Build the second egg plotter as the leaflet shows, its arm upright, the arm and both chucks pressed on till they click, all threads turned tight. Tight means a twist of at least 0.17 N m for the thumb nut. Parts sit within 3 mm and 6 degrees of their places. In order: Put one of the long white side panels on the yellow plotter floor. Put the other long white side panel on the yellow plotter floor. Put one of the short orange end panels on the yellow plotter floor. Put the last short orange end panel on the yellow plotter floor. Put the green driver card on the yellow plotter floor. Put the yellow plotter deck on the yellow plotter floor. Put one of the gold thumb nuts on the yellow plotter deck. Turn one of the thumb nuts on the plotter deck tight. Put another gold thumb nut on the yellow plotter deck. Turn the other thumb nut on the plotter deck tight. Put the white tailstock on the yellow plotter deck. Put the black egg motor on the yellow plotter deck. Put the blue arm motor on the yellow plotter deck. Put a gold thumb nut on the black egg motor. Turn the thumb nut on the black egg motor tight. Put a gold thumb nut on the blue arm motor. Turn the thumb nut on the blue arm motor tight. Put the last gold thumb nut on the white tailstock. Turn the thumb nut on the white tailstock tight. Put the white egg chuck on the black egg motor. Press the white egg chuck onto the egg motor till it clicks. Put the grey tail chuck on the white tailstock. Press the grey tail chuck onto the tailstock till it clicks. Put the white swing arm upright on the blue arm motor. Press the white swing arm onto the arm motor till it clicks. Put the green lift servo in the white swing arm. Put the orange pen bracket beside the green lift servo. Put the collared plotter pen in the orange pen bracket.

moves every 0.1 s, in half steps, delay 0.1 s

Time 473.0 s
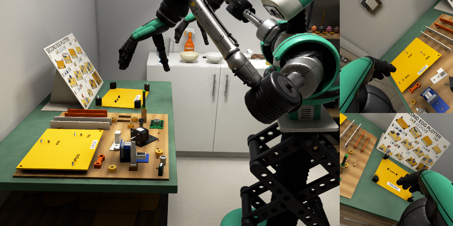C523 R525559574501600500402501517096t515488623i521606624m504606625r487607622l472604602e583530646 L487558469499600501598501482096t515512623i521394624m504394625r487393622l472396602e562564424

hold
B502500498
B508498493
B516496486
B523494480
B529493474
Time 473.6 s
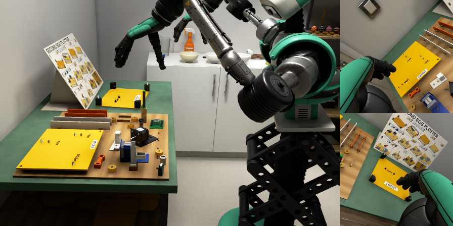C523 R523558578500600500402500520096t515488623i521606624m504606625r487607622l472604602e582530648 L482557474499600501598501479096t515512623i521394624m504394625r487393622l472396602e557564427

B534492469
B538491466
B539490465
B538490465
B536491467
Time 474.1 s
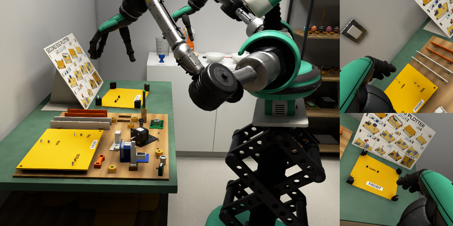C523 R511559597501600500405501531096t515488623i521606624m504606625r487607622l472604602e579530659 L459558499499600501595501468096t515512623i521394624m504394625r487393622l472396602e530564442

B532492471
B527494476
B519495482
B512497490
hold
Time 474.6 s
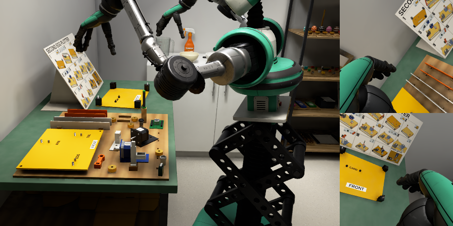C523 R503559613501600499408501539096t515488623i521606624m504606625r487607622l472604602e577530670 L443558520500600501592500460096t515512623i521394624m504394625r487393622l472396602e508564458

hold
hold
hold
hold
hold
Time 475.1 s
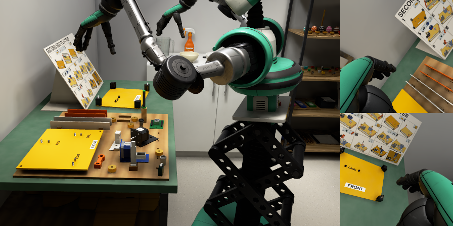C523 R504559613500600500408501539096t515488623i521606624m504606625r487607622l472604602e576530671 L443558520499600501592501460096t515512623i521394624m504394625r487393622l472396602e506564459

hold
R502498499 L502498499
hold
hold
hold
R498510501e490520503 L498510501e496514505
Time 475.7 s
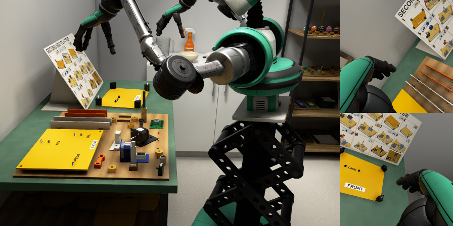C523 R504559614501600500408501539096t515488623i521606624m504606625r487607622l472604602e576530671 L443558520499600501592501460096t515512623i521394624m504394625r487393622l472396602e506564459

R498526501e477550508 L498526501e489536508
R498544501499500498500e466576509 L496544502499500498500e481560512
R496556502e463588511 L495556503e481570512
R496560502499500498500e467584511 L496560502e488570507
R498552501e472570508 L500552500e490560503
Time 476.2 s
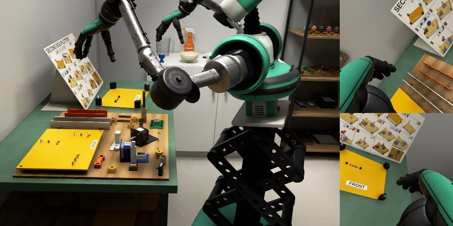C523 R503567614501600499408501539096t515488623i521606624m504606625r487607622l472604602e571543673 L442566520500600500592500460096t515512623i521394624m504394625r487393622l472396602e504574461

R502544499e474564507 L502544499e487556505
R504542498e473564505 L502540499e483556507
R502544499e471568504 L503542501e482560509
R500540500e471564504 L502538499e482558509
R502530499e470558502 L504528498e479554511
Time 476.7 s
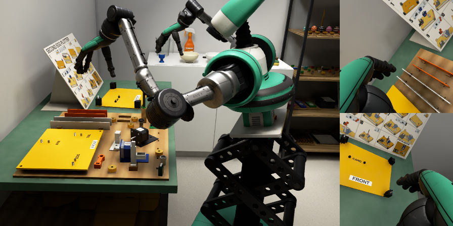C523 R503580614501600499408501539096t515488623i521606624m504606625r487607622l472604602e564560675 L442578520500600500592500460096t515512623i521394624m504394625r487393622l472396602e501589462

R505514497501500502500e472544499 L505512497e476542515
R505500497e483522498 L506500499501500502500e487522509
Re495504498
hold
hold
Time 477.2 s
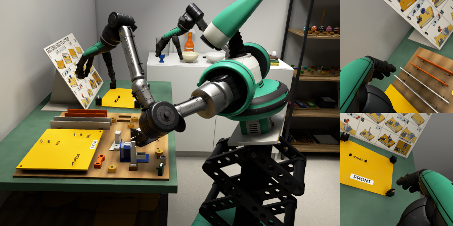C523 R503583614500600499408500539096t515488623i521606624m504606625r487607622l472604602e559569675 L443581520499600501592501460096t515512623i521394624m504394625r487393622l472396602e497598465

hold
hold
Lr500502500
Li501500500m501500500r500520501l501508504
Li502500500r501552487l503537506
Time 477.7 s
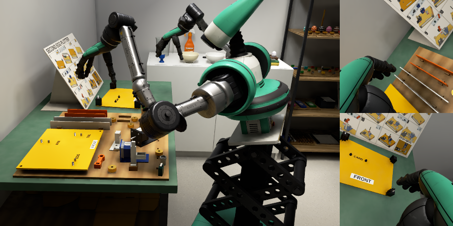C523 R503583614501600499408501539096t515488623i521606624m504606625r487607622l472604602e559569675 L443582520499600501592501460096t515512623i521394624m504394625r487393622l472396602e497597464

Lm502500500r502563458l507561486
Li502500500r502544447l506556457
Lr502516459l505528452
Lr501502485l501504471
Lr500500498l500499493
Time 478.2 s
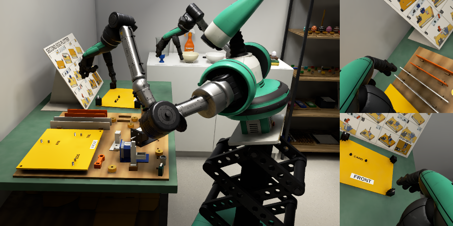C523 R503583613501600500408501539096t515488623i521606624m504606625r487607622l472604602e559569675 L443582520499600501592501460096t515512623i524395624m506394625r490460572l479463570e497597464

Lr500500498l500500498
Lr500500498l500500498e510482485
Lr500500498l500500498e524464469
Lr500500498e532456463
Le528458472
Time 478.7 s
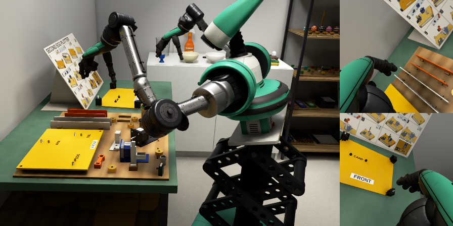C523 R503583614501600499408501539096t515488623i521606624m504606625r487607622l472604602e559569675 L443582520499600500592501460096t515512623i524395624m506394625r490460568l479461560e499594462

Le527464474
L499500498e522468482
Le520474483
Le516476487
Le511480490
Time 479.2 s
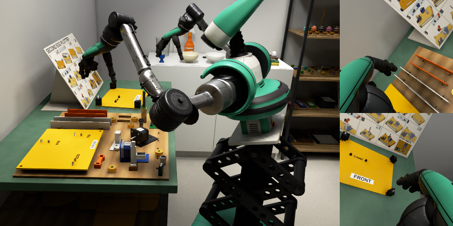C523 R503583614500600500408501539096t515488623i521606624m504606625r487607622l472604602e559569675 L443582520499600500592501460096t515512623i524395624m506394625r490460566l479461560e505586456

Le509482491
Le510484493
Re501496502 Le512484493
hold
hold
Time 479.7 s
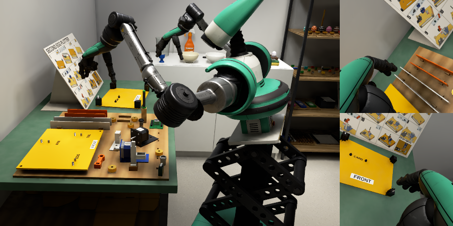C523 R503583613501600500408501539096t515488623i521606624m504606625r487607622l472604602e559569675 L443582520499600501592501460096t515512623i524395624m506394625r490460566l479461560e508581454

hold
hold
hold
hold
hold
hold
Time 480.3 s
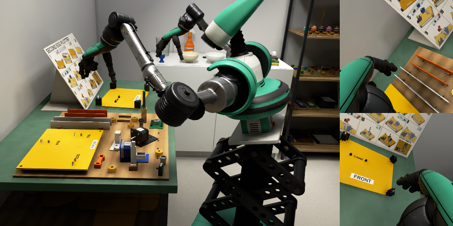C523 R504583613501600500408501539096t515488623i521606624m504606625r487607622l472604602e559569675 L443582520499600501592501460096t515512623i524395624m506394625r490460566l479461560e509581454

L497498499500508500500t500496501i500507501m500504500
L493494499500520500500t500490501i500513501m500510500
L482494500500536500500t500489501i500514501m500512500
L470498500500550500500t500488500i500512500m500512500
L462508500499560498500t500488500i500511500m500512500
L457518500500564500500t500487500i500511500m500512500
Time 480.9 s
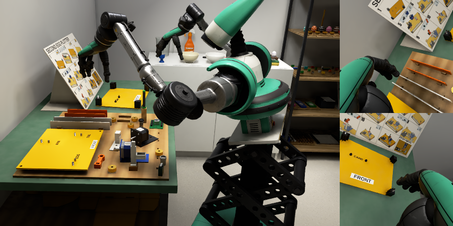C523 R504583613500600500408501539096t515488623i521606624m504606625r487607622l472604602e559569675 L440581520499600500581501441078t515501624i524410626m506406625r490460566l479461560e507581455

L453534500500566500500t500486500i500511500m500512500
L453548500500566500500t500488500i500512500m500512500
L457566500500564500500t500490500i500512500m500512500
L462580500501560502500t500491500i500513500m500512500
L469592501501552502500t500491500i500506500m500512500e476518527
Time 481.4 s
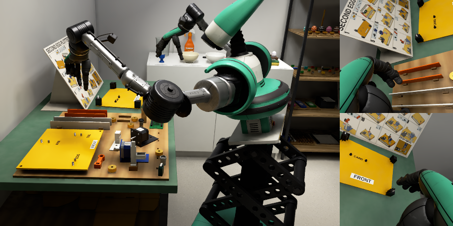C523 R504583613500600500408501539096t515488623i521606624m504606625r487607622l472604602e559569675 L428591520500600500536500407041t515482624i524428626m506425625r490460566l479461560e498583463

L478594501498542501500t500490500i500506500m500505500e483518520
L487586500498530501500t500492500m500505500e490518512
L494572501500520500500t500496500m500503500
L498548501501510502500i500503499m500502499
L500528500500506500500t500492497i499505498m500505498r500499498l500499498
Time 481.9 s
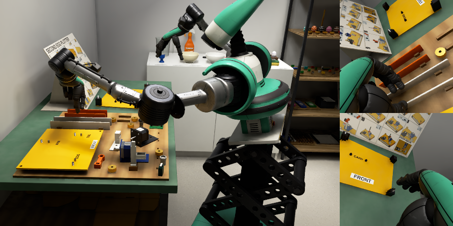C523 R503583614501600500408501539096t515488623i521606624m504606625r487607622l472604602e559569675 L423612521500600500503500400018t515470624i524437626m506436626r490460566l479461560e494587467

L501512497t500499500i500500499m500501500r500499500l500499500
Li500498501
Lr500500501l500500501
hold
hold
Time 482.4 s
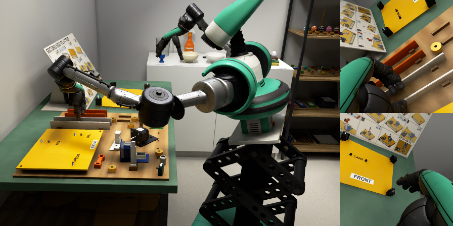C523 R504583613501600500408501539096t515488623i521606624m504606625r487607622l472604602e559569675 L423616521500600500501500400016t515469624i524437626m506438625r490460566l478460560e494589467

hold
hold
L501498502
hold
L500498500
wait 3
L503512501
L503526501501500502500
L502538499
L500540500
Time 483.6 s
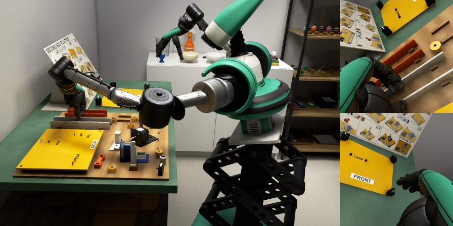C523 R504583614501600499408501539096t515488623i521606624m504606625r487607622l472604602e559569675 L423619521500600500501500400016t515469624i524437626m506438625r490460566l478460560e495589467

L500532500
L500522500
hold
hold
hold
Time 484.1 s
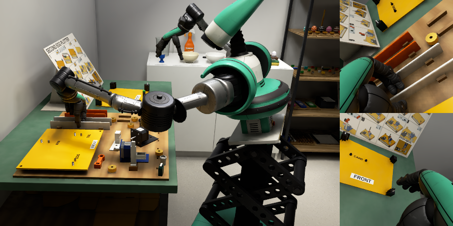C523 R503583613501600500408501539096t515488623i521606624m504606625r487607622l472604602e559569675 L423626521499600501501501400016t515469624i524437626m506438625r490460566l478460560e496591466

Lt500494500i500507500m500505500
hold
Li500507499m500505500
Lt500495500i500507499m500505500
Lt500495500i500506500m500505500
Lm500505500
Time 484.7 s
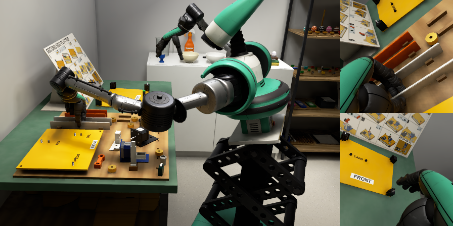C523 R504583613501600500408501539096t515488623i521606624m504606625r487607622l472604602e559569675 L423625521499600501501501400003t515463625i524445625m506444625r490460566l478460560e496591466

Lt500495498i499502499m500501499
Lt501487495i498506497m500504497r500500498l501500498
L502502499t502479491i497509495m499507495r500500497
Lt502477490i497509495m499508495l501500497
L502498499t503477491i497512495m499509496r500500497
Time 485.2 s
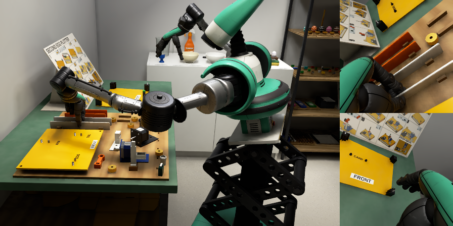C523 R504583614501600499408501539096t515488623i521606624m504606625r487607622l472604602e559569675 L423625521499600501501501400000t515461624i524448626m506447625r490460565l479460558e496591466

L500494500i497513495m500510496r500500497l501500498
L500486500t503479492l500500498
L500476500i497513494r500500497l500500498
L500470500
L500472500r500500497l500499498
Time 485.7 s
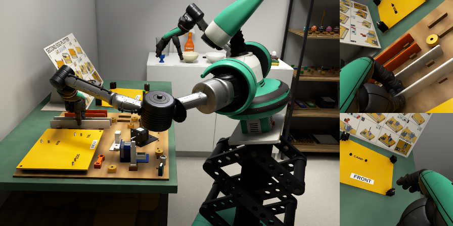C523 R503583614501600500408501539096t515488623i521606624m504606625r487607622l472604602e559569675 L423623521499600501501501400000t515460624i523447626m507447625r490460561l479460555e496591466

L500480500
hold
Lt503478491r500499498l500499498
hold
hold
L501498502r499499499e503488496
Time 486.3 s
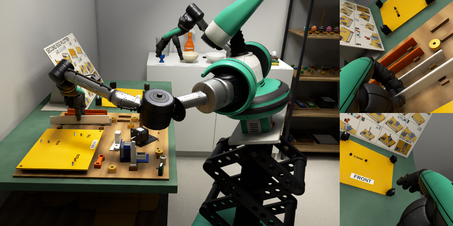C523 R503583613501600500408501539096t515488623i521606624m504606625r487607622l472604602e559569675 L423619521499600500501500400000t515460624i524447626m507447625r490459557l478459552e495590467

Le504480495
Le504476495
Lr500498499e504476495
Le503478496
Le505478497
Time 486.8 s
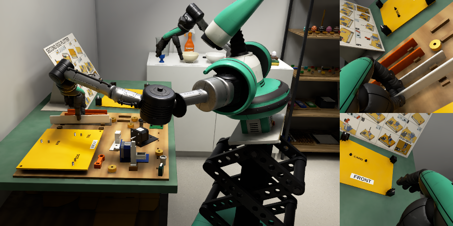C523 R504583613501600500408501539096t515488623i521606624m504606625r487607622l472604602e559569675 L423619521499600500501500400000t515460624i524447626m507447625r490458556l478459551e496585466

L500498500e505474497
Le504472500
R503502501
Le504484498
hold
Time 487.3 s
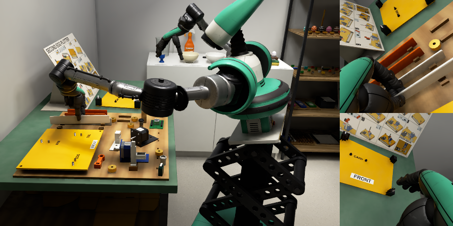C523 R504583613500600500408500539096t515488623i521606624m504606625r487607622l472604602e560568675 L423619521499600501501501400000t515460624i524447626m507447625r490457556l478459551e496580466

hold
hold
hold
L502496499
L500484500500498500500
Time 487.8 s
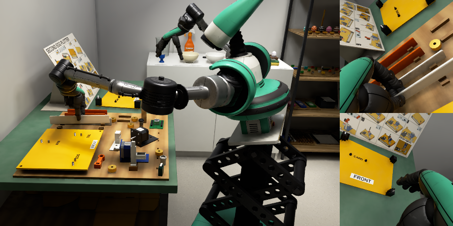C523 R504583614501600500408501539096t515488623i521606624m504606625r487607622l472604602e559569675 L423619521499600500501500400000t515460624i524447626m507447625r490457556l478459551e496579465

L499468503500496500500
L500442509500490500500
L503424519501482502500
L504422537501474502500
L504436550501466502500
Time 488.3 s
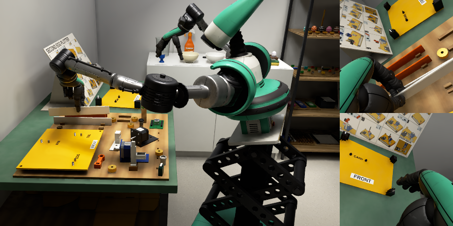C523 R504583614501600500408501539096t515488623i521606624m504606625r487607622l472604602e559569675 L423609523499600501508501400000t515460624i524447626m507447625r490457556l478459551e497577466

L502452567501462502500e499474507
L503466578501460502500
L505474590501462502500
L507482598501462502500
L504484606499460503500
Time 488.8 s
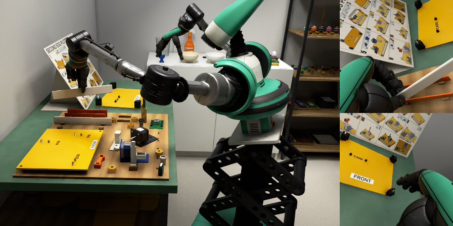C523 R504583614501600500408501539096t515488623i521606624m504606625r487607622l472604602e559569675 L424598539498600501538501408000t515460624i524447626m507447625r490457556l478459551e496571468

L503488609499460503500e480464547
L505492613500460504500e478458557
L505496613502460504500e477456569
L506500614501460502500e477460580
L504502614499460503500e479460593
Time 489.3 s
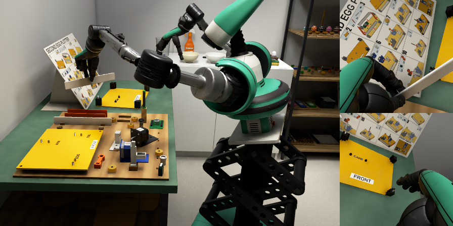C523 R504583614501600500408501539096t515488623i521606624m504606625r487607622l472604602e559569675 L425595567496600499567502426000t515460624i524447626m507447625r490457556l478459551e491562481

L504502614499460503500e484462601
L504506611500460504500e488466610
L506512605499460503500e495476614
L504516597499460503500e500484615
L502522589499460503500
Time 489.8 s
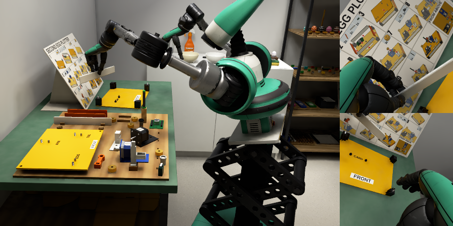C523 R504583614501600500408501539096t515488623i521606624m504606625r487607622l472604602e559569675 L427597595496600497588503453000t515460624i524447626m507447625r490457556l478459551e487554507

L502530580499460503500
L503544566499462503500
L504552550499466503500
L503560532499476503500
L501560520499484503500
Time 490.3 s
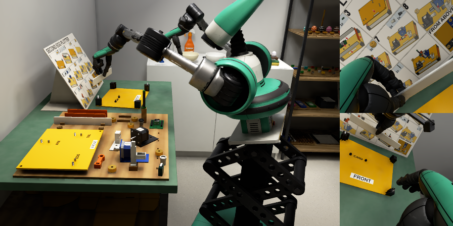C523 R504583614501600500408501539096t515488623i521606624m504606625r487607622l472604602e559569675 L428606613496600495599503484000t515460624i524447626m507447625r490457556l478459551e489556533

L501546506
L501528502500496500500
L501512497t504478491
L502504499
hold
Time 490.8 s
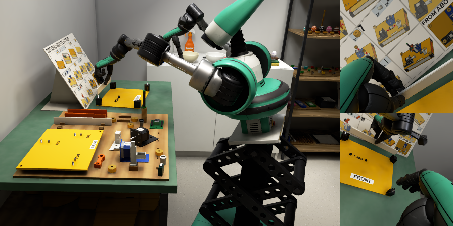C523 R504583614501600500408501539096t515488623i521606624m504606625r487607622l472604602e559569675 L428616616496600495600504492000t515460624i524447626m507447625r490457556l478459551e489561538

hold
L500500500502502499500
L502502499501502497500
L501504497500502496500
L502504499500502496500
